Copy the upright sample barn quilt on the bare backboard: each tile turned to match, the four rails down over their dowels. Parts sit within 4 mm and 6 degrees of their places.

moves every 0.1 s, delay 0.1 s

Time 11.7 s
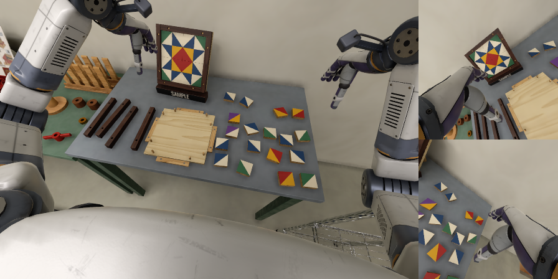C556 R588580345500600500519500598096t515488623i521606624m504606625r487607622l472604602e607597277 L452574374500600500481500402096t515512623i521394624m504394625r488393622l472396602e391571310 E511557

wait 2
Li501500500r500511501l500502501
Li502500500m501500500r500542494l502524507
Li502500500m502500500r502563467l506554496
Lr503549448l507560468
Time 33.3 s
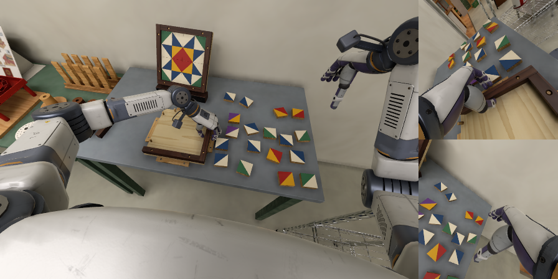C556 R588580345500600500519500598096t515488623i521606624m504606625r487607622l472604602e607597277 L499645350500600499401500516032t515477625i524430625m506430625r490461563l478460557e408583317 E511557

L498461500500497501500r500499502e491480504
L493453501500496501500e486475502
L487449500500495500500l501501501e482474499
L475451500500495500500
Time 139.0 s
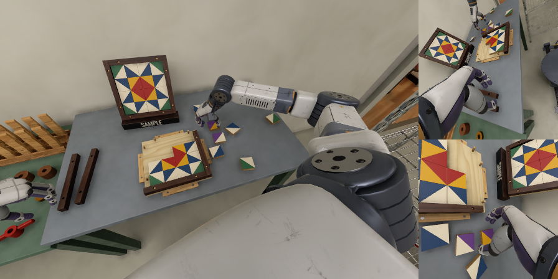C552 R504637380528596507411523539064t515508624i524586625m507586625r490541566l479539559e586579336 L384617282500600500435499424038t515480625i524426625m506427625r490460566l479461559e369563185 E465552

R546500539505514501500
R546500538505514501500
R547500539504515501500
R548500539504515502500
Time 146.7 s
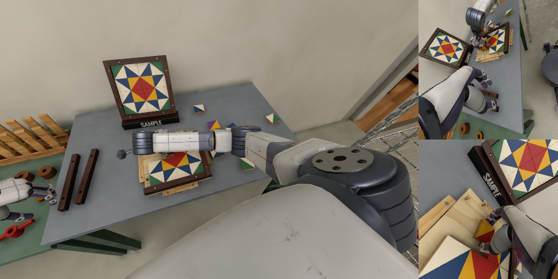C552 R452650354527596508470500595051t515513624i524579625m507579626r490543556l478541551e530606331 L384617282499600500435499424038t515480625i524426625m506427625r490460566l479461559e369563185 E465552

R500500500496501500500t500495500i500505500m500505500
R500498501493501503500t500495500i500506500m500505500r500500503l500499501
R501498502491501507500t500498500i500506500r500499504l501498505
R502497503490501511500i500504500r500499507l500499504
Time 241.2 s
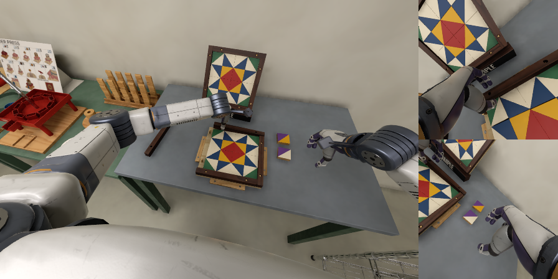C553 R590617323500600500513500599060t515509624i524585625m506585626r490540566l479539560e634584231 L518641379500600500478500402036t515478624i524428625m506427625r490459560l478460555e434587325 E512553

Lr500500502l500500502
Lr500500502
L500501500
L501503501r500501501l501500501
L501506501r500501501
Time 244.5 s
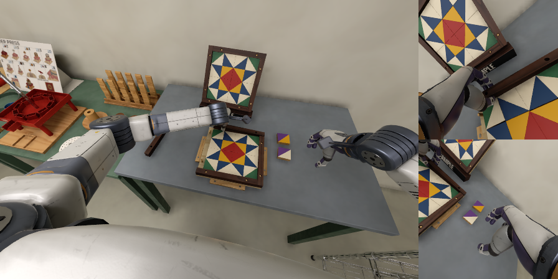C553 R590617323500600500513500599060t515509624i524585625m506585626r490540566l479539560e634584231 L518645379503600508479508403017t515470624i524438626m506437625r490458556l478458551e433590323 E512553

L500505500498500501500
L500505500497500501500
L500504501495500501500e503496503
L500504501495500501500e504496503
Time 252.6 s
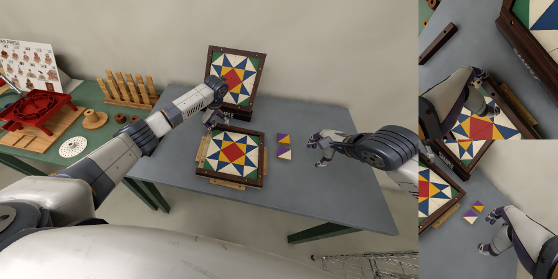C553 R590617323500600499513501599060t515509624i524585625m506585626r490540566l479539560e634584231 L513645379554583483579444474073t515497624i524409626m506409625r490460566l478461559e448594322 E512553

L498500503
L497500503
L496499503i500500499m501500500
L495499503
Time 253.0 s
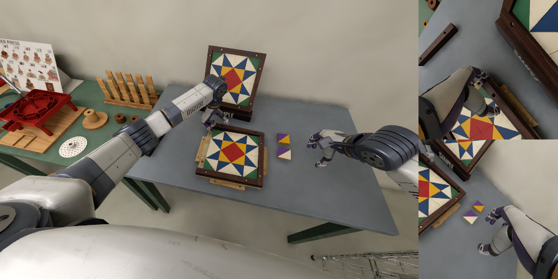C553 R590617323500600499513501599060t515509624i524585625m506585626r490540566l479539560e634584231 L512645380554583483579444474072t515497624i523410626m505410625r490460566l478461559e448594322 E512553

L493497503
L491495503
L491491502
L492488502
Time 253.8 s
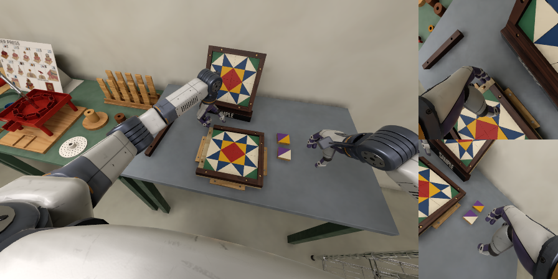C553 R590617323500600500513501599060t515509624i524585625m506585626r490540566l479539560e634584231 L508641381554583483579444475072t515497624i523410625m506410625r490460566l478461559e444593323 E512553

hold
L499494500502502500500t500491500i500511500m500510500
L497489499504506500500t500488500i500514500m500512500
L494490499507511500500t500489500i500513500m500512500
L490495499510515500500t500490500i500505500m500505500
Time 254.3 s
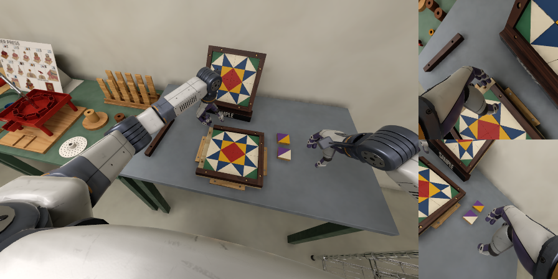C553 R590617323500600500513501599060t515509624i524585625m506585626r490540566l479539560e634584231 L507638381553583483577445469052t515488625i523422625m506420625r490460566l478461559e443593323 E512553

L488499498512517500500t500498500i500504500m500505500
L487499498512517501500t500497500
L486499498511518501500t500500499i500500501m500501500
L485499498511518501500t500494499i500502500m500502499r500500499l501500499
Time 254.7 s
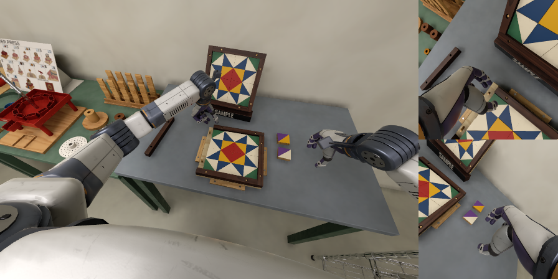C553 R590617323500600500513501599060t515509624i524585625m506585626r490540566l479539560e634584231 L502637381548586485568452444041t515482625i523427625m506426625r490460566l478461559e434594321 E512553

L483500498511518500500t500498500i500501500m500501500r500500501l501500500e468499492
L483500498511518500500t500494499i500503499m500504499r500500499l500500499
L482500497510519500500t500501500i500499500m500500501r500500501l500500501
L482500497510519501500
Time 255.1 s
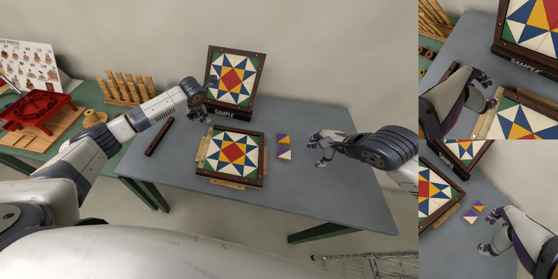C553 R590617323500600500513501599060t515509624i524585625m506585626r490540566l479539560e634584231 L496637380544589486551462423034t515477624i523428625m506428625r490460565l479461559e422594318 E512553

L481499497510519501500
L481499497510518501500m500499500
L480500498509519501500
L480500498509519501500
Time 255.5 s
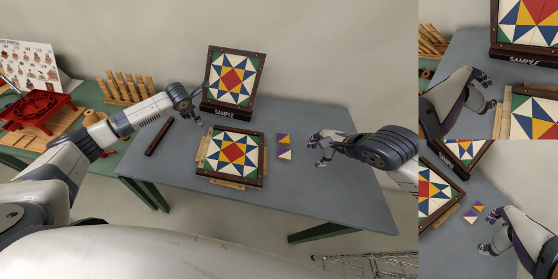C553 R590617323500600500513500599060t515509624i524585625m506585626r490540566l479539560e634584231 L488637379539591488530475408038t515480624i523427625m506427626r490460566l479461560e410593313 E512553

L480500498509519501500
L481500497509519501500
L481500498509519501500
L481500497508519501500
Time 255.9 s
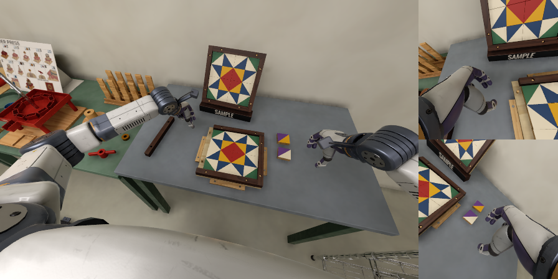C553 R590617323500600500513500599060t515509624i524585625m506585626r490540566l479539560e634584231 L480637378535593489505486401038t515480624i523427625m506426626r490460566l479461560e400590308 E512553

L481500498508520501500e477486489
L481500498507520501500
L480500498507520501500
L480499497507519501500
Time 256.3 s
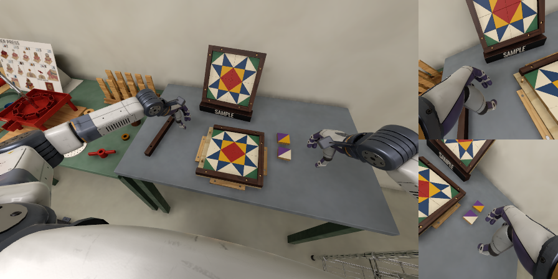C553 R590617323500600500513500599060t515509624i524585625m506585626r490540566l479539560e634583231 L473637377530595490479497402038t515480624i523427625m506426626r490460566l479461560e391585304 E512553

L480500497507520502500
L481499497507520502500
L481499498507520502500
L481500498507520502500
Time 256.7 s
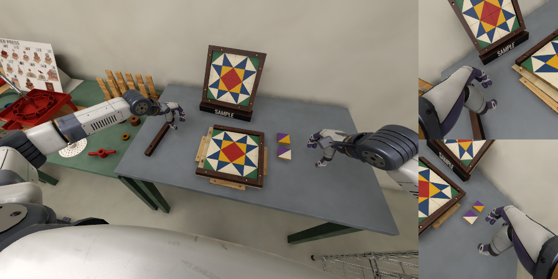C553 R590617323500600500513500599060t515509624i524585625m506585626r490540566l479539560e634583231 L465636376525596492454505411038t515480624i523427625m506426626r490460566l479461560e385581300 E512553

L481500498506521502500
L481500498506521502500
L481500497505521502500
L482500497505521503500
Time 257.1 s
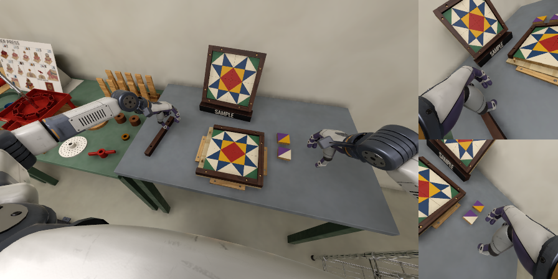C553 R590617323500600500513500599060t515509624i524585625m506585626r490540566l479539560e634583231 L458637375521598494431510428038t515480624i523427625m506426626r490460566l479461560e382578298 E512553

L483500498505521503500
L484501498505521503500
L484502498504521503500
L485503498504521503500
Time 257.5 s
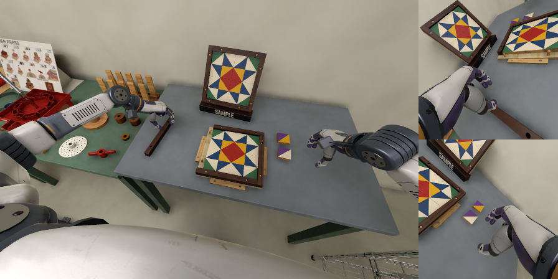C553 R590617323500600500513501599060t515509624i524585625m506585626r490540566l479539560e634583231 L451637374516599495414511451038t515480624i523427625m506426626r490460566l479461560e382579297 E512553

L488503499504521503500
L489505498504521503500
L490506498503521503500
L491507499503521503500e511501512
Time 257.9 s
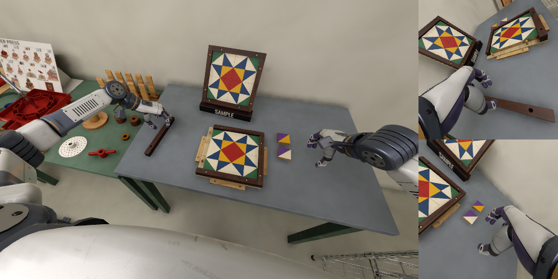C553 R590617323500600500513501599060t515509624i524585625m506585626r490540566l479539560e634583231 L446638374510599497403509477038t515480624i523427625m506426626r490460566l479461560e384580299 E512553

L494506500503521503500
L495506500503521504500
L496507499502521504500
L498507499502521504500
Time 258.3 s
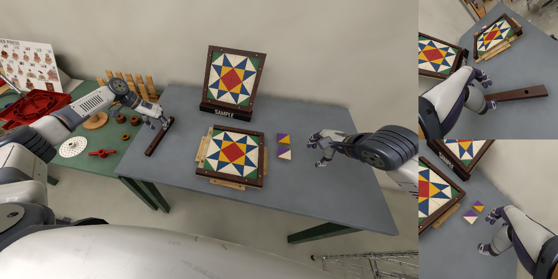C553 R590617323500600499513501599060t515509624i524585625m506585626r490540566l479539560e634584231 L443641374505600499400506506038t515480624i523427625m506426626r490460566l479461560e389581304 E512553

L499506500501521504500
L500505500501519504500
L500503500501513502500
hold
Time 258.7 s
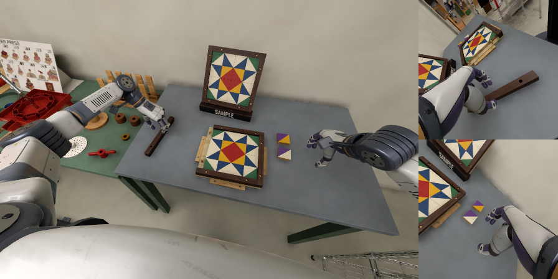C553 R590617322500600499513501599060t515509624i524585625m506585626r490540566l479539560e634584231 L442643373501600500405501532038t515480624i523427625m506426626r490460566l479461560e395582309 E512553

hold
hold
hold
L500506500
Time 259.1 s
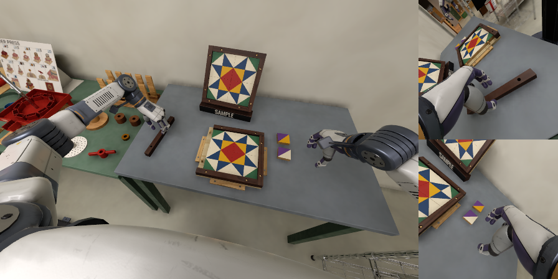C553 R590617323500600500513500599060t515509624i524585625m506585626r490540566l479539560e634584231 L442644373500600500406500535038t515480624i523427625m506426626r490460566l479461560e396582310 E512553

L501513500500500501500
L501517500
L500515500t500496501i500504500m500506500
L500511500
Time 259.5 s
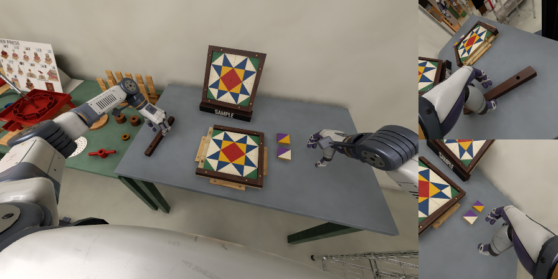C553 R590617323500600500513501599060t515509624i524585625m506585626r490540566l479539560e634584231 L442648373500600500406500535038t515480624i523427625m506427626r490460566l479461560e398584310 E512553

L500507500t500496500i500505500m500506500
L500504500t500495500i500505500m500506500
Lt500495500i500505500m500506500
L500501500t500496500i500505500m500506500
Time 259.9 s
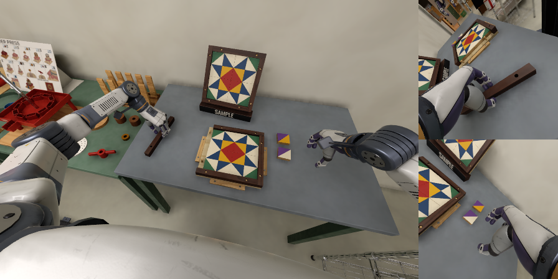C553 R590617323500600500513501599060t515509624i524585625m506585626r490540566l479539560e634584231 L442651373500600500406500535025t515474625i523433625m506435626r490460566l479461560e399585310 E512553

Lt500495500i500505500m500500499
Lt499500500i500505500
Lt500499499i500501500m500502499
Lt500494498i500502499m500505499r500500499l500500499
L500499500t501488497i500504498m500507498r500500497l500500497
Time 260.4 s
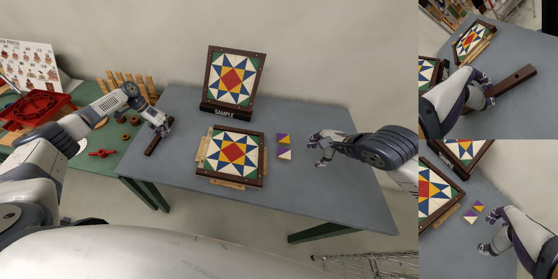C553 R590617323500600500513501599060t515509624i524585625m506585626r490540566l479539560e634584231 L442651373500600500406500535020t515473625i523438626m506437625r490460566l479461560e399585310 E512553

L500492500t501485496i499506498m500507498l501500497
L501483500r500500497
L506472499500499500500r500500497l501499497e491487499
L514468495500498500500m499507497r500500497
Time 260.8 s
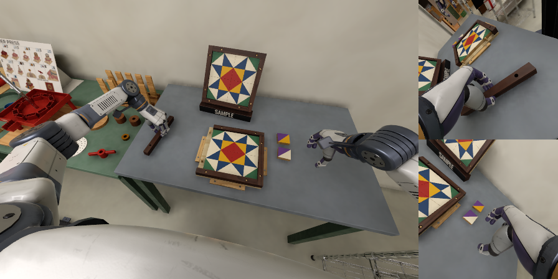C553 R590617322500600499513501599060t515509624i524585625m506585626r490540566l479539560e634584231 L442648373500600500406500535018t515470624i523438625m507438625r490460563l479461557e398584310 E512553

L529471490500497500500t501487497r500500497l500500498
L543480486499497500500r500500497l500500498
L553490484499497500500
L557497483500497500500
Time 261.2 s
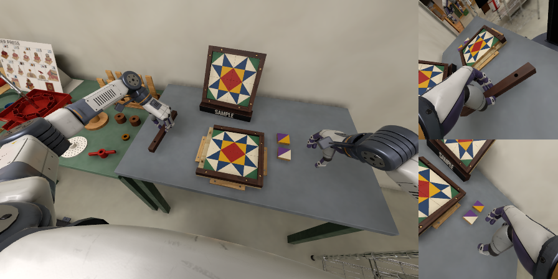C553 R590617323500600500513500599060t515509624i524585625m506585626r490540566l479539560e634584231 L452638370499600500405499531017t515470624i523438625m506438625r490460559l479460554e395581310 E512553

L557500482500497500500r500499498l500499498e512506506
L557500482500496499500e514506508
L555499483500496499500
L553500483500497499500r499499499l500499499
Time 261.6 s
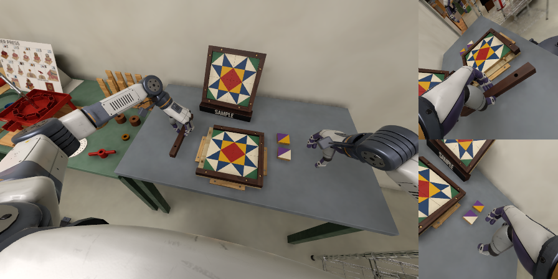C553 R590617323500600499513501599060t515509624i524585625m506585626r490540566l479539560e634584231 L474637363499600500404499527017t516470624i523438625m506438625r490459557l479459552e400584312 E512553

L547500485500497500500
L540502488500497500500
L527506492r500498499
L516509495500498499500
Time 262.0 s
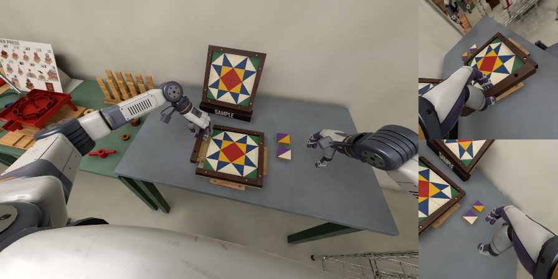C553 R590617323500600499513501599060t515509624i524585625m506585626r490540566l479539560e634584231 L493637357499600499403499523017t516470624i523438625m506438625r490459556l478458551e408587315 E512553

L506508498
hold
L500500500
hold
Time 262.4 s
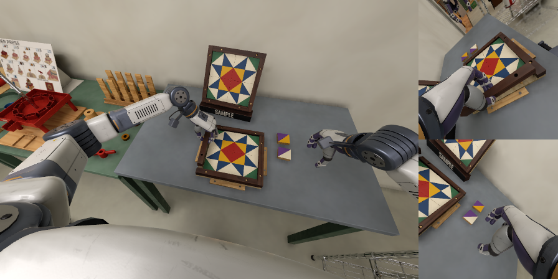C553 R590617323500600500513501599060t515509624i524585625m506585626r490540566l479539560e634584231 L497640356500600499402500521017t516470624i523438625m506438625r490457556l478458551e410589316 E512553

hold
L500501500501501500500
L499503501502503500500
L499505501502504500500
L500506501
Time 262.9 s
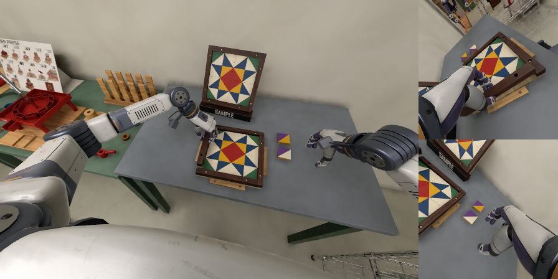C553 R590617323500600500513501599060t515509624i524585625m506585626r490540566l479539560e634584231 L497640356500600501403500523017t516470624i523438625m506438625r490457556l478458551e410589316 E512553

L501506500
L501505499
L501503498
L502502498
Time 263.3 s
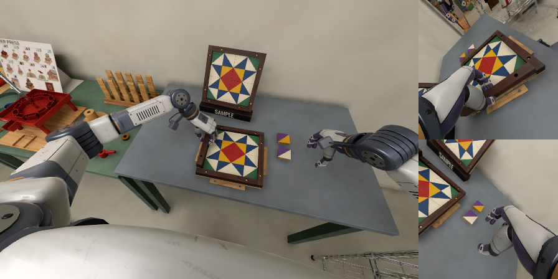C553 R590617323500600499513501599060t515509624i524585625m506585626r490540566l479539560e634584231 L497643356500600501403499525017t516470624i523438625m506438625r490457556l478458551e411590315 E512553

L502501499501500500500
L501502500501500502500
L500502500501500503500
L500502500501500503500
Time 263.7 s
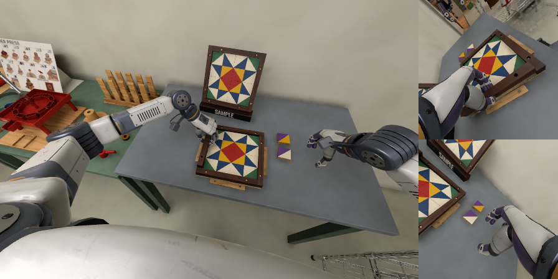C553 R590617323500600500513501599060t515509624i524585625m506585626r490540566l479539560e634584231 L498643356498600502403498525017t516470624i523438625m506438625r490457556l478458551e411590315 E512553

L500503499
L499504500500500499500
L499505500499500498500
L499505500499500497500
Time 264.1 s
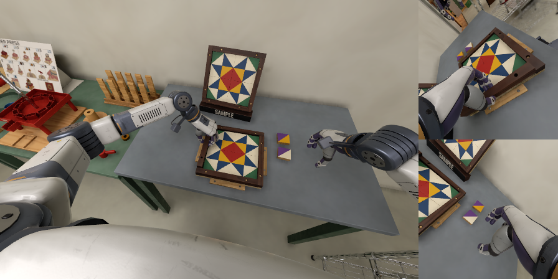C553 R590617323500600500513501599060t515509624i524585625m506585626r490540566l479539560e634584231 L498645356498600503403497525017t516470624i523438625m506438625r490457556l478458551e411590316 E512553

L500506500
L500505500
L500504500
Lt500488496m500508496
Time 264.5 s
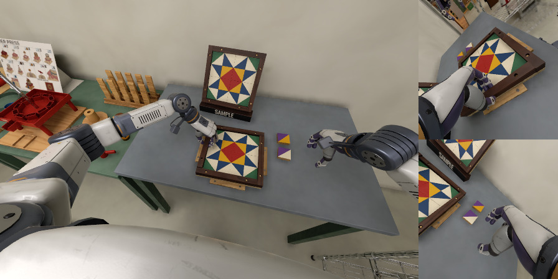C553 R590617323500600500513501599060t515509624i524585625m506585626r490540566l479539560e634584231 L498647356500600502403499525017t516470624i523438625m506438625r490457556l478458551e411592315 E512553

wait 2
L500501500500500500500
Lt500489497i500504499m499506498
Lt500495499i500502499m500502499
L499501500500500500500t500501500i500499500m500499500
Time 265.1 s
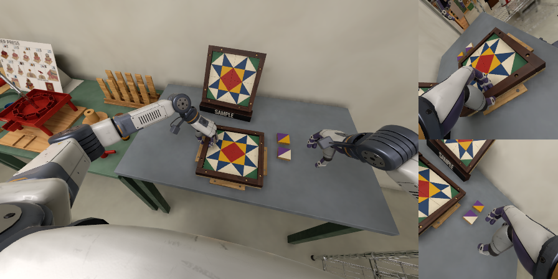C553 R590617323500600500513501599060t515509624i524585625m506585626r490540566l479539560e634584231 L498647356500600502403500525018t515471624i523438625m506439625r490457556l478458551e411592315 E512553

Lt500503500i500497500m500497500
Lt500504500i500495500m500495500
L500501500t500505500i500493500m500493500r500502504l500501503
Lt500502500i500492501
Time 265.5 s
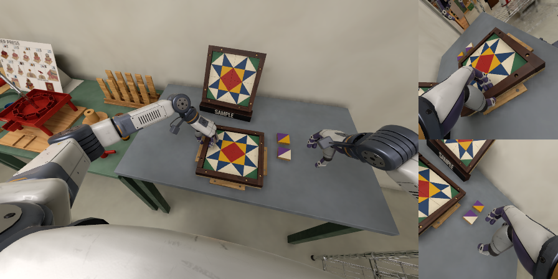C553 R590617323500600500513501599060t515509624i524585625m506585626r490540566l479539560e634584231 L497647356500600502403500525023t515474624i523436625m506436625r490457556l478458551e411592315 E512553

Li500492501r500502507l501502506
Li501493501l500501503
L501494500i501494501r500500504
L501485500500499500500t500504500i501491501m500496500r500500502l500500502e496491503
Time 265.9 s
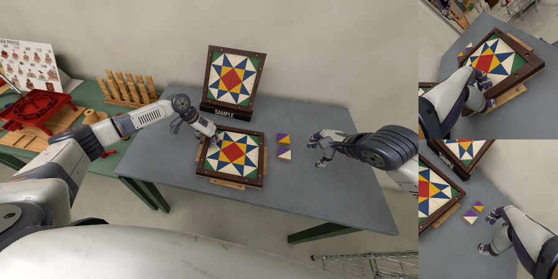C553 R590617323500600500513500599060t515509624i524585625m506585626r490540566l479539560e634584231 L497647356500600502403500525031t515476624i523430625m506430625r490460563l478460556e411592315 E512553

L499472501500497500500t500514500i500485500m500485500r500500502
L497463501500495500500i500490500r500500502
L492455501500493500500m500491500l501500502
L487451501499493500500
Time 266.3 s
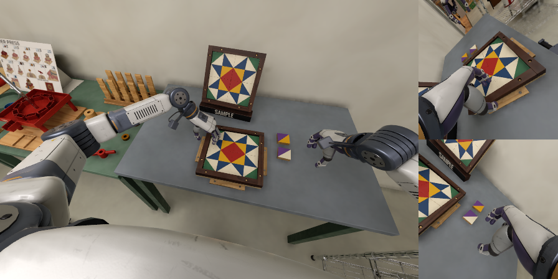C553 R590617323500600500513501599060t515509624i524585625m506585626r490540566l479539560e634584231 L497638356500600502402500521055t515487624i524416626m506418625r490460565l478460558e409588316 E512553

L476453504499493500500
L466460505499493500500
L457475506499493500500
L453489506499493499500l500501500e468486481
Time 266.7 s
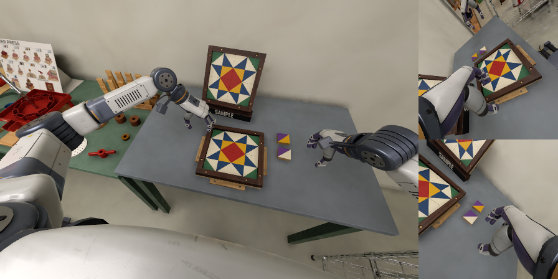C553 R590617323500600500513501599060t515509624i524585625m506585626r490540566l479539560e634584231 L489620357500600501401500512060t515490624i524415626m506416625r490459566l479460559e400580314 E512553

L455498506499493500500
L460500506499493500500
L469501505499493500500
L476501504499493500500
